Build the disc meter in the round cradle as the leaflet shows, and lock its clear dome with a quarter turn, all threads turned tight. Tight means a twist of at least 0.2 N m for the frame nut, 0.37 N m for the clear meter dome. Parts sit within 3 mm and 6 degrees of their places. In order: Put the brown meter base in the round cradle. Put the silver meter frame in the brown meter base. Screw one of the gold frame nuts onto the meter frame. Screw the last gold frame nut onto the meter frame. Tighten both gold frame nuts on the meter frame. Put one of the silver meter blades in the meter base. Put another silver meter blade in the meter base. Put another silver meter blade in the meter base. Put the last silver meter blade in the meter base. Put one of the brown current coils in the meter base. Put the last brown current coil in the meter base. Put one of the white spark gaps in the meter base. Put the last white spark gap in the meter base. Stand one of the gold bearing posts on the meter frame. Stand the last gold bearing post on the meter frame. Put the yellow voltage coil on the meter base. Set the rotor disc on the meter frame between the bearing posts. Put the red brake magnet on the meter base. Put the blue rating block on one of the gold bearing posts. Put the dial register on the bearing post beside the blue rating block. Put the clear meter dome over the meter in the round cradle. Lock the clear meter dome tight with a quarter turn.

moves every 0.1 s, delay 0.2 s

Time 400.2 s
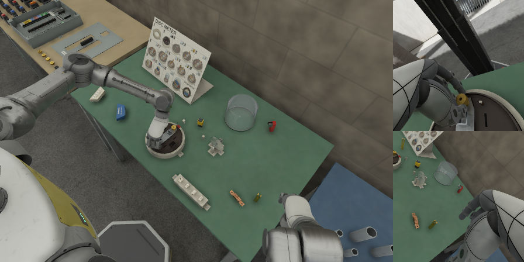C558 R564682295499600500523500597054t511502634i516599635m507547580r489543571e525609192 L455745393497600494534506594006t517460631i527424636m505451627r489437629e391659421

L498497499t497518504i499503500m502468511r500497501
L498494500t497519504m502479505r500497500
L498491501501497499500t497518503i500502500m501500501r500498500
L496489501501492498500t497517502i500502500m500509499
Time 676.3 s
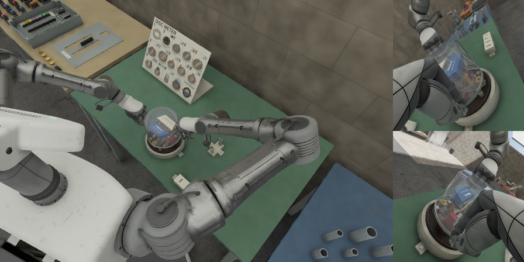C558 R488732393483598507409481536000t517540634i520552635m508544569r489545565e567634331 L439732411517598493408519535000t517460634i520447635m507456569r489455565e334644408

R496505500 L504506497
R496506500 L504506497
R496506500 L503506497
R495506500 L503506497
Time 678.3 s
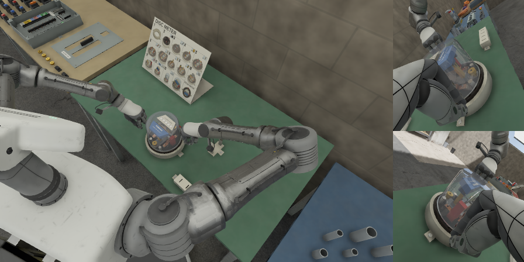C558 R492739391483598506408482535000t517540634i520552635m507547574r489545565e569641327 L435739412517598494408518535000t517460634i520447635m507453574r489455565e333648406

R498474501499487498500 L477488505t500503500i499491502m500500501r500500501
R496473501499483498500 L472485507t498514500i498478503m500500504r500501504
R493472502499481498500e493498512 L469484508t497520500i498471502m500500506r500501505
R492473503499481498500e489493519 L470484508i497476500m500500505r500501505
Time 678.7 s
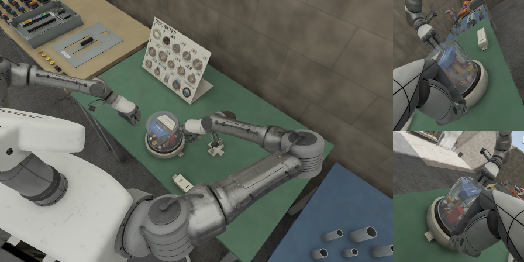C558 R494732390485599504404484525000t517540634i520552635m507547574r489545565e571640325 L428736414516598494408518535000t517461634i520447635m507453574r489455566e327645403

R490474504500481497500e487494521 L473485507
R488476504500481497500e486495521 L478488505t500502500i499496498r500500501
R487478505500482497500e483496524 L484490503t500499500i500500499
R485482506500483498500e481496525 L488493502i500501499
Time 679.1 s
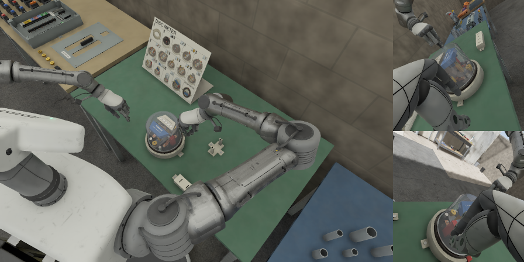C558 R491721391487599500401487497000t517540634i520552635m507547574r489545565e568638330 L415730418517598494408518535028t514480634i517419637m507453580r489457571e318640397

R482485507500483498500e478497528 L494496500i500501500
R480487508500482498500e475498529 Lt500499500i500501500
R478491509500482497500e471503530
R477490510501482497500e467500531 Li500501500
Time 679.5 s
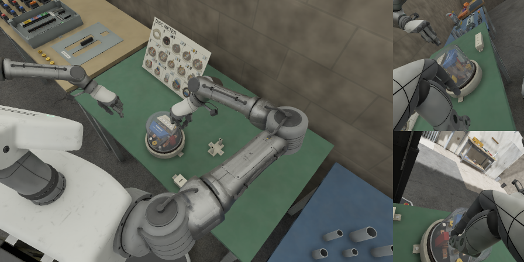C558 R485713394491600498405491471000t517540634i520552635m507547574r489545565e560635340 L409726420517598494408518535027t514479634i517419636m507453580r489457571e315637395

R476495509501481498500e465502530
R476497509502481498500e463502529 Lt500499501i500502500
R477499509502483498500
R479503507502485498500 Lt500499500
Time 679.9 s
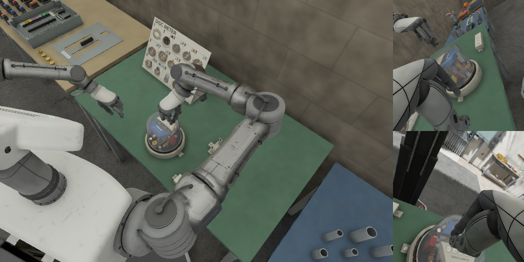C558 R475709399495600497416494446000t517540634i520552635m507547574r489545565e548635353 L409727420517598494408518535026t514478634i517420636m507453580r489457571e315637395

R486507505501490499500
R492510503501495499500
R497507500
hold
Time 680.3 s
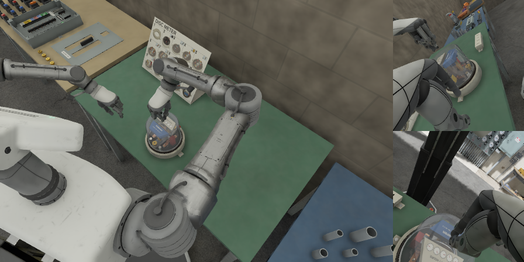C558 R466711403498600498430497429000t517540634i520552635m507547574r489545565e535637361 L409727420517598494408518535024t514477634i517421636m507453580r489457571e315637395

hold
hold
hold
L500499499
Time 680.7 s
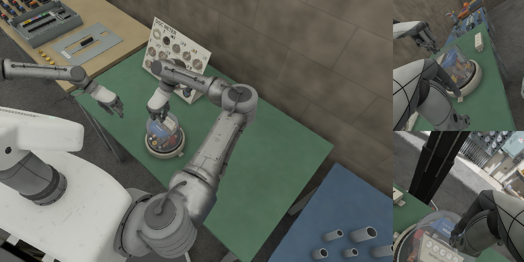C558 R465713403499600498431498428000t517540634i520552635m507547574r489545565e534638362 L410727420516598494408518535024t514477634i517421636m507453580r489457571e315637395

R502499498
R503500498 L502500499
hold
L501499498
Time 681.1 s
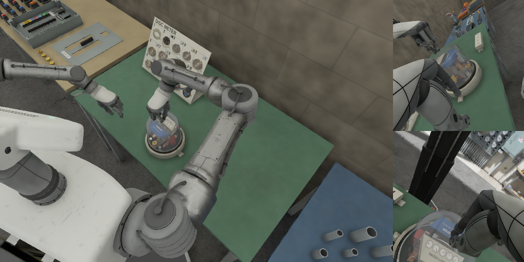C558 R465713403499600498431498428000t517540634i520552635m507547574r489545565e534638362 L409727420517598494408518535024t514477634i517421636m507453580r489457571e315637395

hold
hold
Ri500504500
Rt499496501i499510503m499499507r500499502
Rt496479503i500534505m499502527r500495517
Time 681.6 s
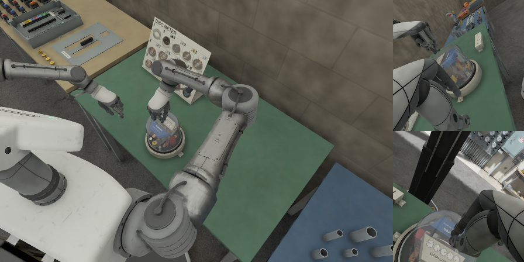C558 R465713403499600498431498428000t517540634i520552635m507547574r489545565e534639361 L410727420517598494408518535024t514477634i517421636m507453580r489457571e315637395

Rt493457501i503553501m498532554r498511550
Rt493458499i506550497m499558552r498552562
Rt495468496i505529495m501555531r497571545
Ri503514496m502532507r501557515
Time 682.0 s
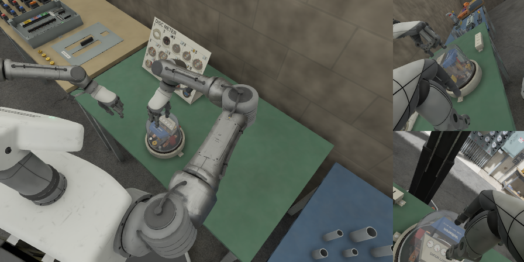C558 R466713403499600498431498428051t512510637i521593639m505561618r489544602e534639361 L410727420516598494408518535024t514477634i517421636m507453580r489457571e315637395

Rt499494498i501506498m501516500
Rt500499500i501504499r502508499
Rm500506500
R501501498500499500500t500503501i500499500m500499500r500499500
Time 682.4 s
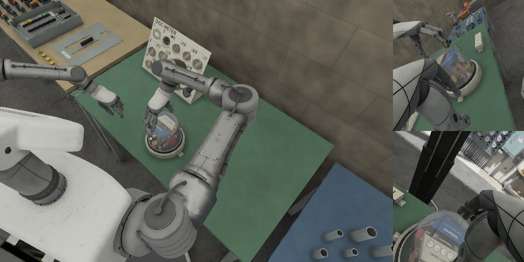C558 R465713403499600498431498428104t509488632i525611635m506609636r488611632e534639361 L410727420517598494408518535024t514477634i517421636m507453580r489457571e315637395

R501505497500499501500m500498500
R501508496
R501509497t500502501
R501509498
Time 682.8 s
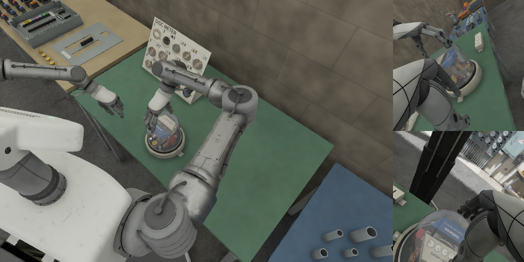C558 R466715403498600498432498427104t509490633i525611635m506610635r489611632e534639361 L410727420517598494408518535024t514477634i517421636m507453580r489457571e315637395

R500508499i500499500
R500507498e496503502
R500509498i500498500
R500511499t500508502i500497501m500498501
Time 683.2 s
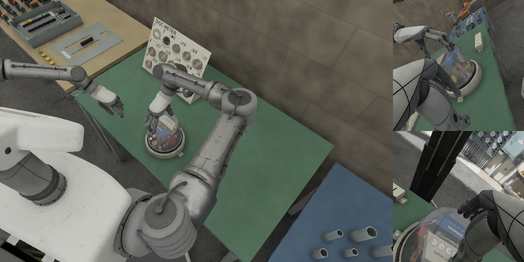C558 R466718403498600498432497427103t509491633i525610635m507610635r489611632e534642361 L410727420517598494408518535024t514477634i517421636m507453580r489457571e315637395

R501512499t500510502i500496501
R501513499500502499500t500508502i500498501
R501513499500508499500t500507502i500500501m499499502
R501513499499515499500t500506501
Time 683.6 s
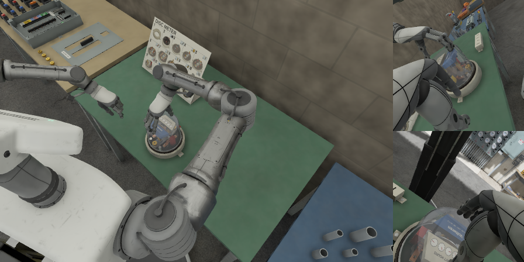C558 R465718403497600499431497427103t509490633i525608636m507610634r489611632e534642361 L410727419517598494408518535024t514477634i517421636m507453580r489457571e316638395

R501513498499521499500t500505501i500501500m499499502
R500513498500526499500t500504501m499499501e517501489
R500514498499529499500e519497487
R500513498499531500500t500504501e519494487
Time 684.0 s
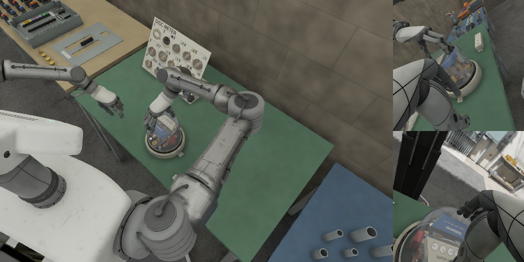C558 R465718403497600499416498446103t509490633i525608636m508610634r489611632e539642358 L410727419517598494408518535024t514477634i517421636m507453580r489457571e316638395

R501513498499531500500
R501513499499530500500t500504501m499500502
R501513499499531500500
R501513499500530500500e501473499
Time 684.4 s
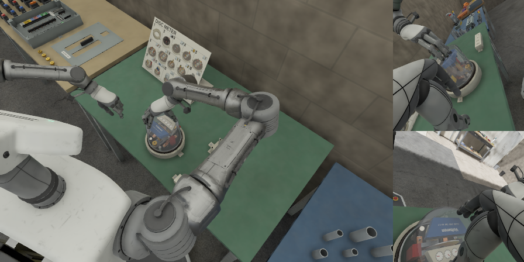C558 R465718403498600501401498488103t509490633i525608636m508610633r489611632e547636353 L410727419517598494408518535024t514477634i517421636m507453580r489457571e316638395

R502513499499527500500t500503501e499481500
R501513498498525500500e510512492
R501513497498525500500e519544484 Le500501500
R501513497499527500500e518559481
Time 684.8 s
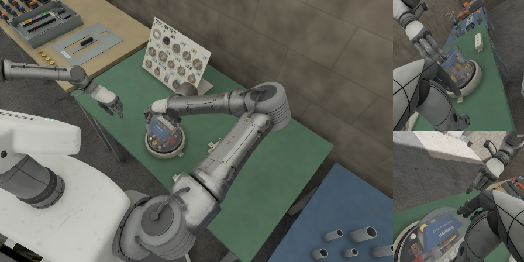C558 R464718403498600502405498530103t509490633i526608636m509610634r489611632e549624351 L409727419517598494408518535024t514477634i517421636m507453580r489457571e316637395

R501513498499528500500t500504501
R501513498499526500500t500507502i499499500m498499502
R501513498499524500500t500508502
R501513498499524500500t500506502i499500500
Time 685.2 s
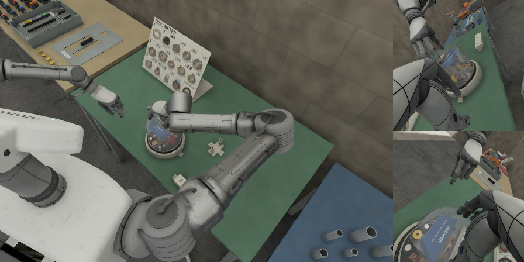C558 R464718403498600503423497563103t509490633i525608636m508610634r489611632e557642343 L410727420516598494408518535024t514477634i517421636m507453580r489457571e316637395

R502513498498523500500t500508502i500499500
R502513499498524501500t500512503i500497501m497497502
R502512499499524500500t500515503i500495501m497495501e491528499
R501512498499524500500t500517503i499495501m497494501e488526502
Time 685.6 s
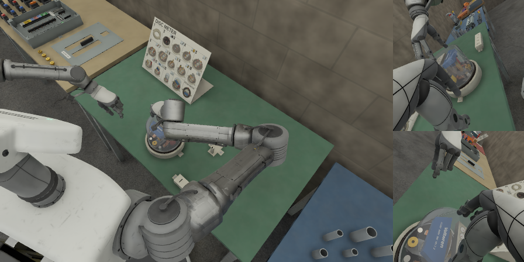C558 R464718403499600503445497584104t509489633i525608636m510612634r489611632e557656340 L410727420517598494408518535024t514477634i517421636m507453580r489457571e316637395

R501513498499524501500t500518504i499495501m497493501
R500513497499523501500t500516503
R500513497500517500500t500512502i498499500m498496501
Rt500509502i498500500m498497501
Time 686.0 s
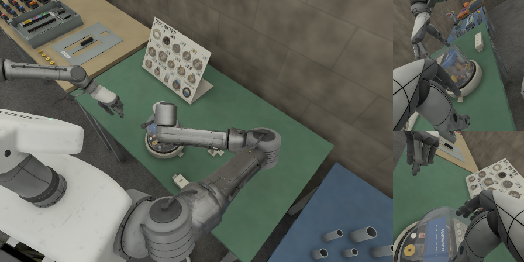C558 R464718404500600503473497596100t509492634i526605637m509610634r489611632e553663341 L410727420516598494408518535024t514477634i517421636m507453580r489457571e316638395

R501513498t500506501i498502499m498498501
R501513498500504501500t500505501i498503499m498499501
Rt500504501
R501511497t500504501i499503500m498500501
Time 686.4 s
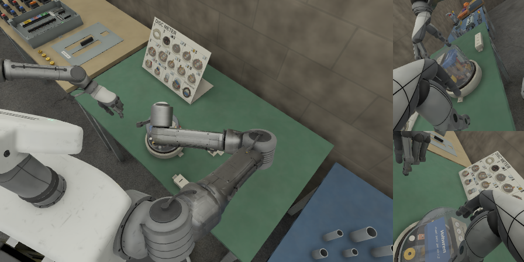C558 R464718404500600503481497598099t509492634i526605637m509610634r489611632e551666342 L410727420517598494408518535024t514477634i517421636m507453580r489457571e316638395

R501507497t500502500i500504499m498502501r500501500
R501503497t500499500i500505499m498503501r500502500
R501499498t500498500
R501495498m497503501
R500493498t500498499
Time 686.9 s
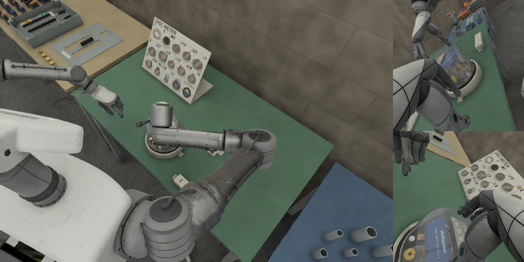C558 R464718403500600502482498598103t509492633i525610635m509611635r489612632e551666342 L410727420517598494408518535024t514477634i517421636m507453580r489457571e316638395

R500493498500501500500m499500500
hold
Rt500501501m501499500
hold
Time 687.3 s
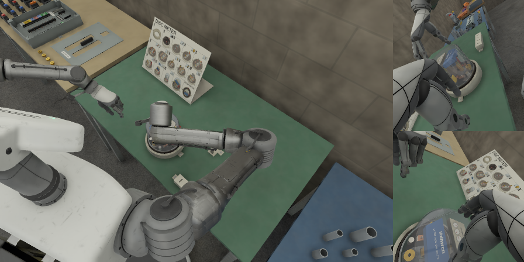C558 R464716403500600502484498599104t509489632i525612635m506614636r489613632e551666342 L410727420516598494408518535024t514477634i517421636m507453580r489457571e315637395

hold
R503495498
R505488498
R513485497
R524485495e518483486
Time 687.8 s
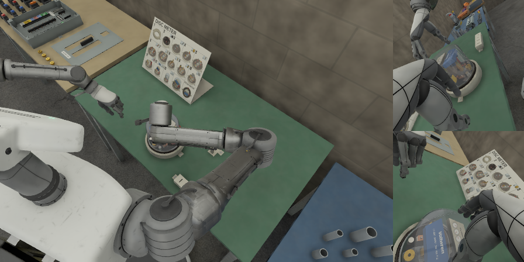C558 R464715403500600502484498599104t509490633i525612635m507613636r489613632e551665342 L410727420517598494408518535024t514477634i517421636m507453580r489457571e315637395

R535485493e525479478
R544484492
R548484491
R549484491499501500500
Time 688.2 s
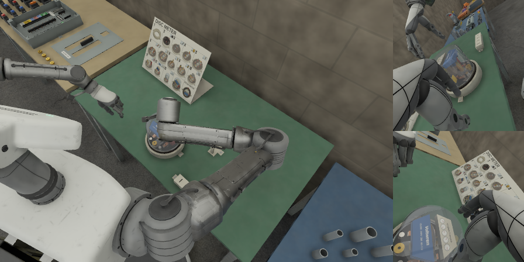C558 R473709402500600502484498599104t509490633i525612635m507613636r489613632e559658336 L410727420517598494408518535024t514477634i517421636m507453580r489457571e316636395

R550484491
R550485491e525472462
R549485489e522470461
R549485487
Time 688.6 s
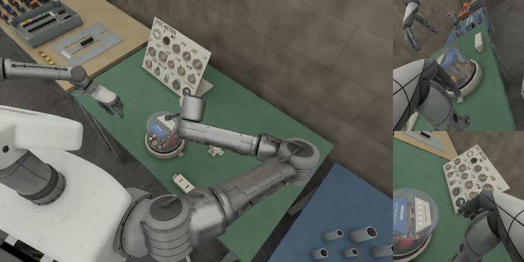C558 R495702399500600502485498599104t509490633i525612635m507613636r489613632e572649321 L410727420517598494408518535024t514477634i517421636m507453580r489457571e316637395

R549485484500501500500
R548485482
R547485481
R546485480499501500500
